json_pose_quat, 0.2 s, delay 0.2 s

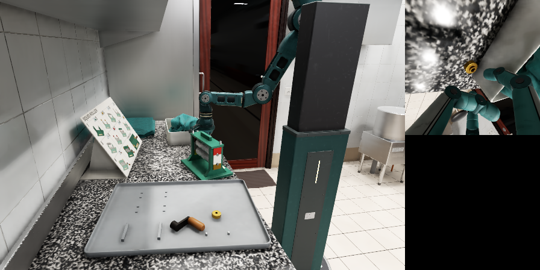R 273 385 896, 56 -2 -83, 83 -3 56, 42, tips 0 29 106, 26 15 153, -25 15 153. Base. Camera -971 631 1358, 93 -18 -33, -19 -98 1
{"arm": {"position": [0.273, 0.385, 0.896], "rotation": [0.211, 0.686, 0.665, 0.206], "gripper": 0.042, "thumb": [0.000, 0.029, 0.106], "index": [0.026, 0.015, 0.153], "middle": [-0.025, 0.015, 0.153]}, "base": [0.000, 0.000, 0.000]}

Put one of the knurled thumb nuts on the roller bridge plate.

{"arm": {"position": [0.283, 0.386, 0.869], "rotation": [0.207, 0.684, 0.669, 0.204], "index": [0.025, 0.015, 0.153], "middle": [-0.026, 0.015, 0.153]}}
